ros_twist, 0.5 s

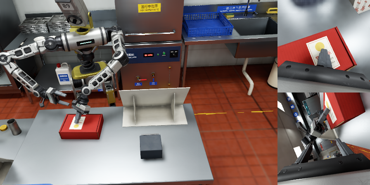R 328 -208 948, 60 79 -12, -19 0 -98, 80. L 481 -168 880, 33 -48 -81, -82 -57 0, 0. Base. Camera 1569 -68 1867, -76 22 -61, 31 95 -5

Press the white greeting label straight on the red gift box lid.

right_twist: {linear: {x: 0.000, y: 0.000, z: 0.000}, angular: {x: 0.00, y: 0.00, z: 0.00}}
right_gripper: {position: 0.080}
left_twist: {linear: {x: -0.067, y: 0.025, z: 0.012}, angular: {x: 0.00, y: 0.00, z: 0.00}}
left_gripper: {position: 0.000}
cmd_vel: {linear: {x: 0.000, y: 0.000}, angular: {z: 0.000}}
